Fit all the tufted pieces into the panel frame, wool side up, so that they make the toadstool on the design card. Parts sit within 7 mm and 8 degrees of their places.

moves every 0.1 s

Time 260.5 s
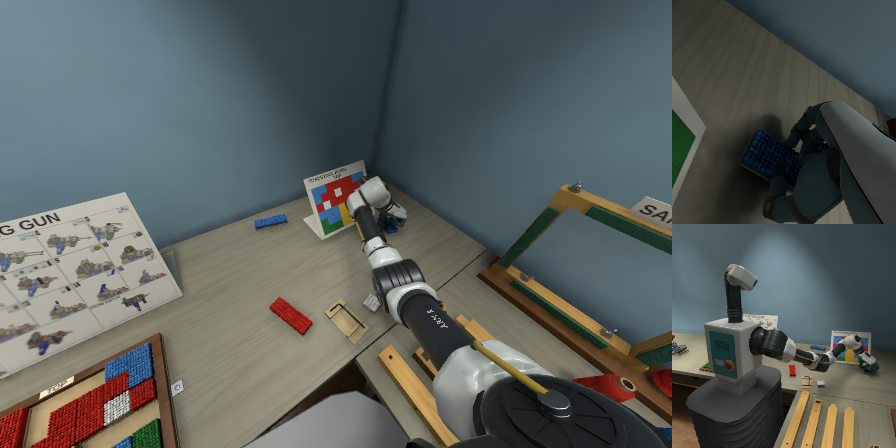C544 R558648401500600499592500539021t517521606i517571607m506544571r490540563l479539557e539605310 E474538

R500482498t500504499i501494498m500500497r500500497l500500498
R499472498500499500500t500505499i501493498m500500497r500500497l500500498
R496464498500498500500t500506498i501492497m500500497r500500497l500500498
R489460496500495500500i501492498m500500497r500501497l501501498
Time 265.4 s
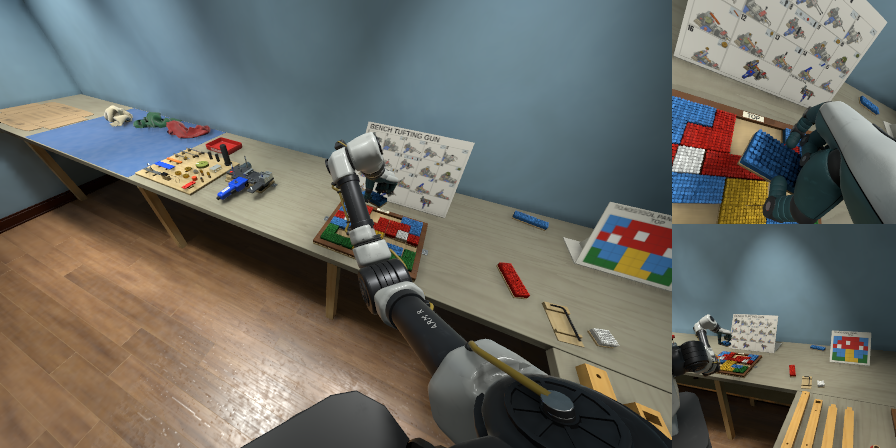C544 R538611394500600499570500571021t517521607i517570608m506545563r490542556l478542551e532605310 E474538

R485516493501492500500
R479523490500489500500
R475529488500487500500
R473531488500486500500
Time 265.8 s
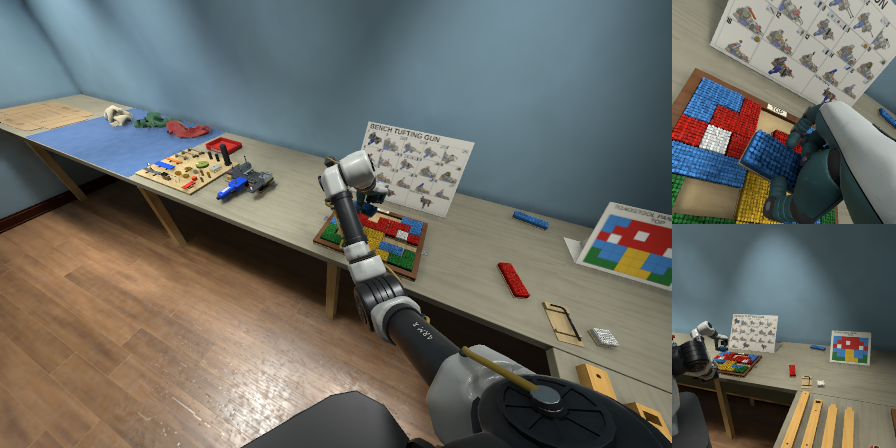C544 R530621391500600500559500581021t517521607i517570608m506545563r490542556l478542551e530612303 E474538

R474530488500486500500
R477527489500487501500
R483519492501491501500
R489511495501494500500
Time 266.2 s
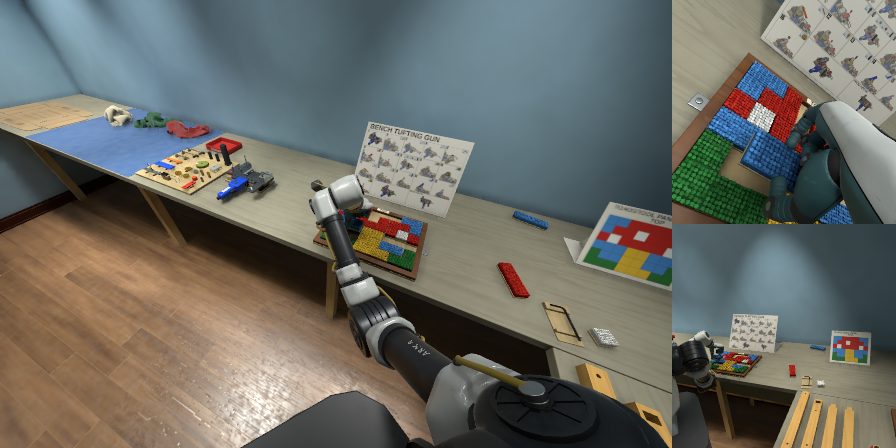C544 R520633387500600500543500590021t517521607i517570608m506545563r490542556l478542551e528619295 E474538

R495504497
R498500498
hold
hold
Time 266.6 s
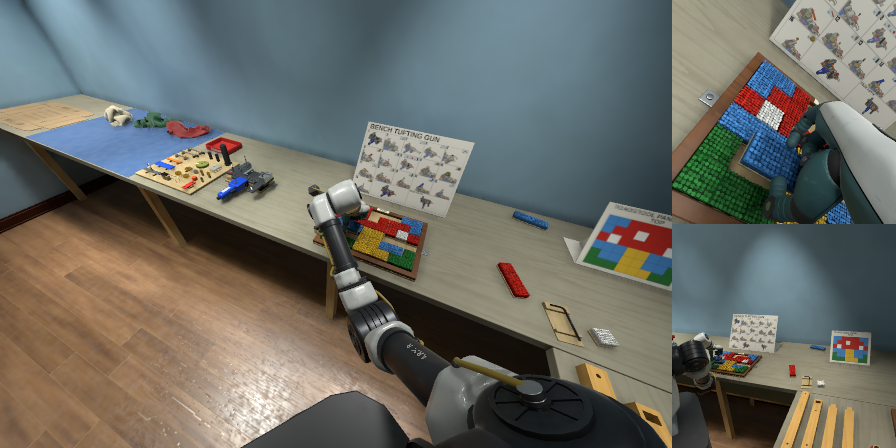C544 R519634387500600501541499591021t517521607i517570608m506545563r490542556l478542551e527620294 E474538

R500503499503500500500
R501508499507499500500
R501511499509499500500
R500510499509499501500
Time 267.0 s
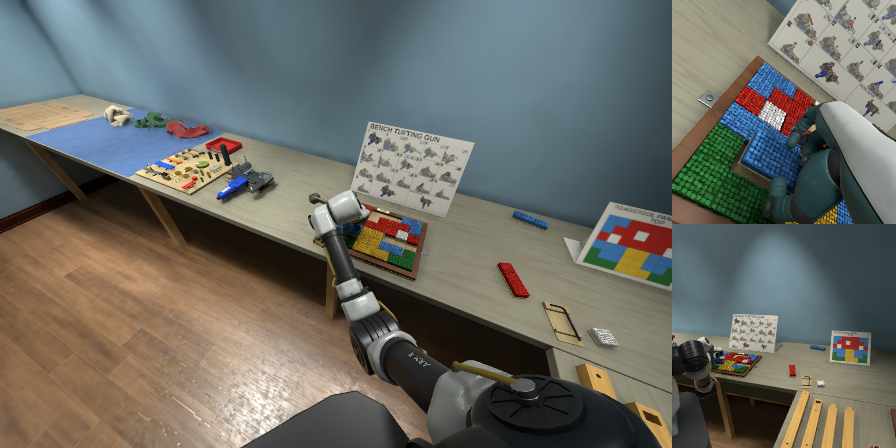C544 R519638387500599510540491591021t517521607i517570608m506545563r490542556l478542551e529624289 E474538

R500508499
R500505499502500500500
R500502499
R499500497
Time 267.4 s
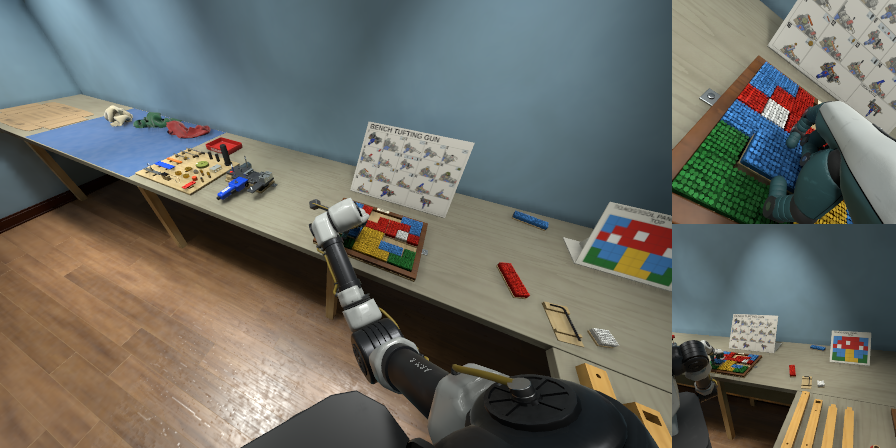C544 R519641387499599513540488591021t517521607i517570608m506545563r490542556l478542551e530626286 E474538

R500500498497500500500
R500501500493500500500
R500501502491500499500
R500502501491500499500
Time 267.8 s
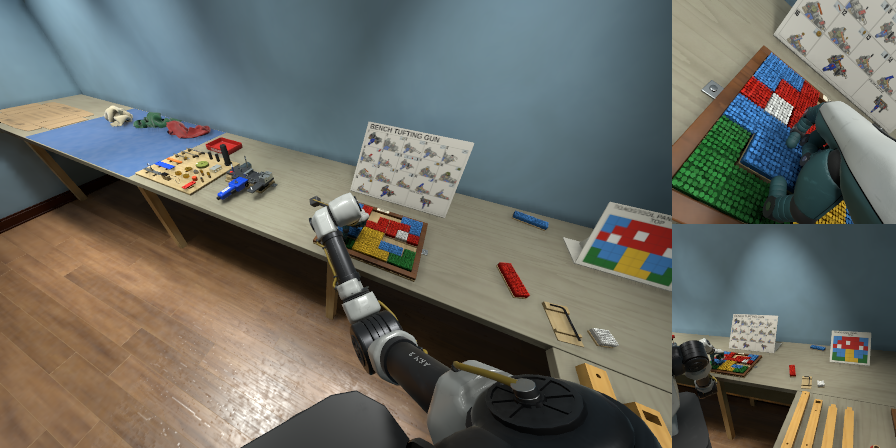C544 R519642387500600503540497592021t517521607i517570608m506545563r490542556l478542551e529624290 E474538

R499503500
R499505500
R499505499500500500500
R499503499t499505499i501494498r500501500
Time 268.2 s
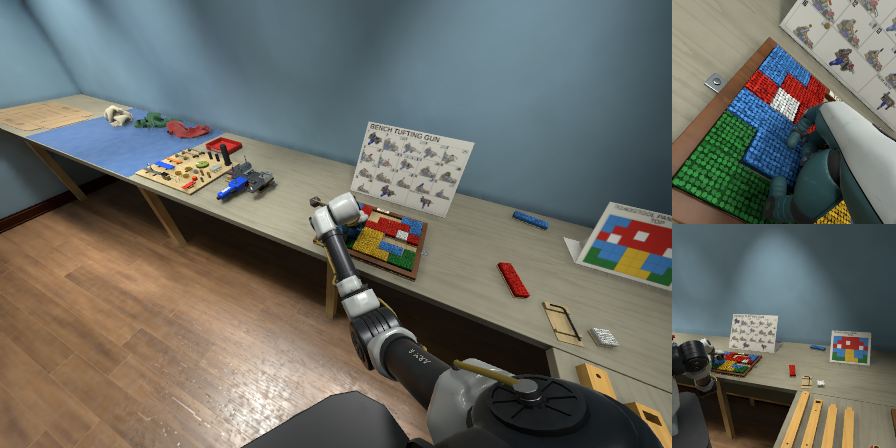C544 R519645387500600500540500592021t517521607i517570608m506545563r490542556l478542551e529623291 E474538

R499501499t500502499i500498499r500501500
Rt500499500i500501500r500499500
Rt500496500i500503500r500499500
R500499499t499494500i500506500
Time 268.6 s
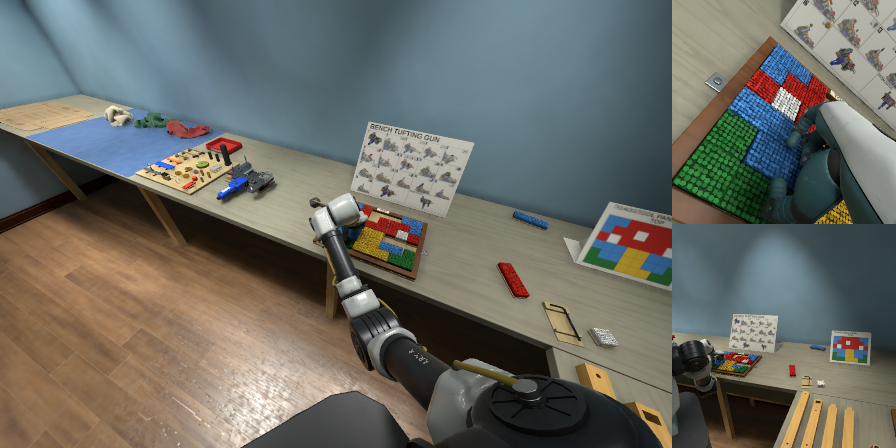C544 R519645388500600500540500592024t517519607i517571608m506545563r490542556l478542551e529623291 E474538

Rt499494500i499508500m500499505r500499504l500498504
Ri499508500m500499506l500499503
Rm500500506r500499507l501498505
Rt500498500i500501500m500500506
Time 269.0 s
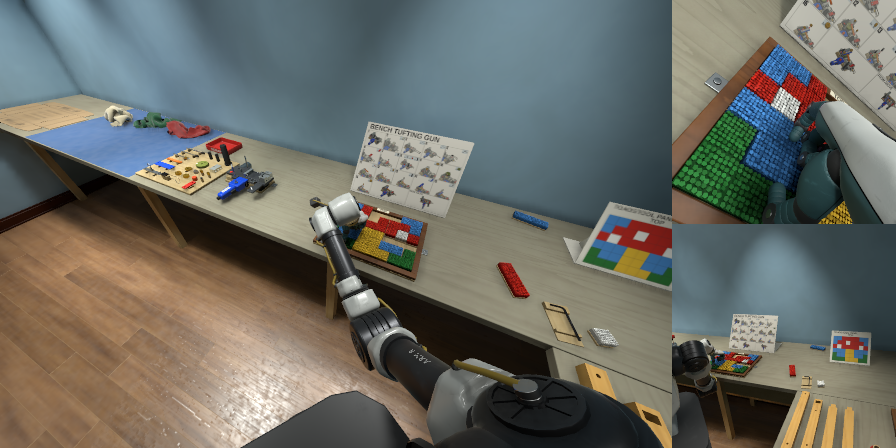C544 R519645388500600500540500592032t516515607i516580608m506544569r490540562l479540555e529623291 E474538

Ri500498500m500500505r500500504l500500502
Rm500500504r500500502l500500502
Rm500500502r500500502
Ri500499500l500500502
Rl500500502
Rt500499500
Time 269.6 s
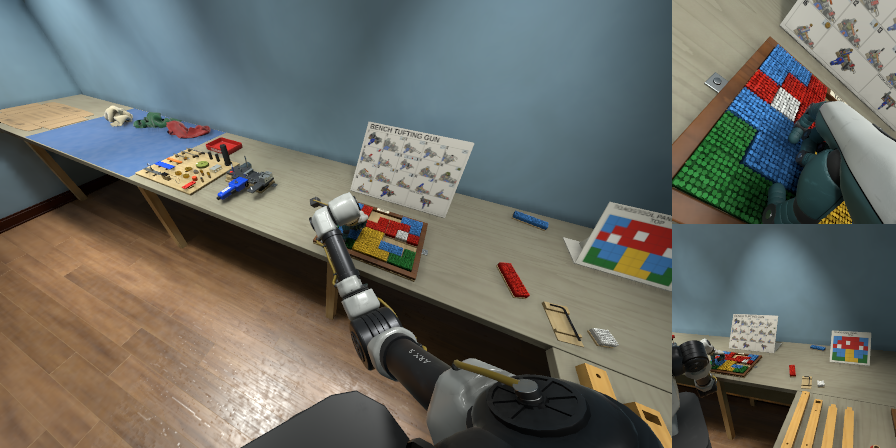C544 R519645388500600500540500592031t515515607i516577608m506544574r490540566l478539559e529623291 E474538

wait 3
Rt501500500
hold
hold
R499491499
R499483502500498500500
R499477510500493500500t500501500
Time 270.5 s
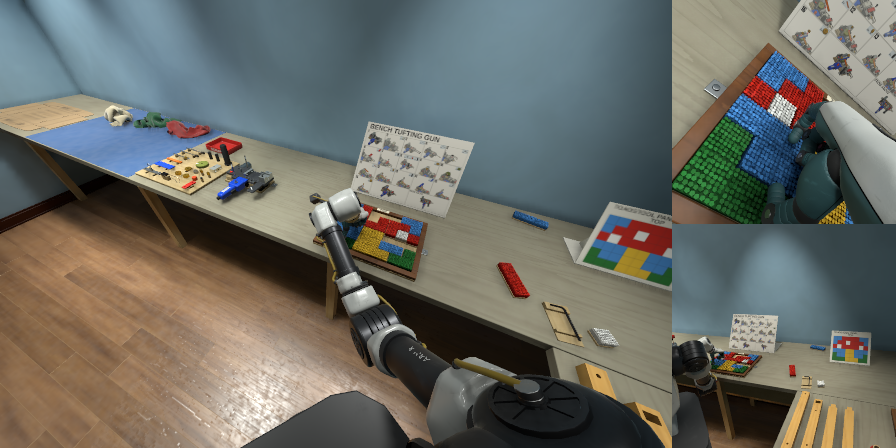C544 R519641389500600500537500593031t516515607i516577608m506544574r490540566l478539559e529622292 E474538

R499478517500489500500
R499484524501485500500
R499492527501483500500
R499498529500482500500
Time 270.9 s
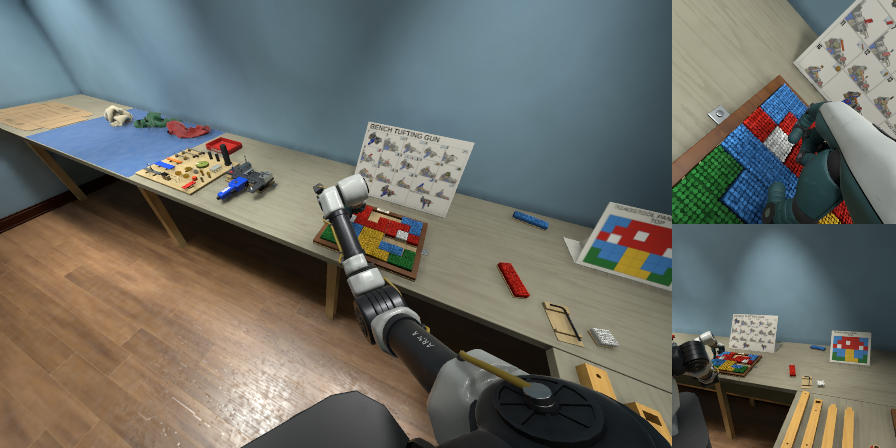C544 R519637399500600500516500599030t516516607i516577608m506544574r490540566l478539559e531616300 E474538

R498500529500482500500
R498501528501483500500
R498501526501484500500
R499500518501488500500
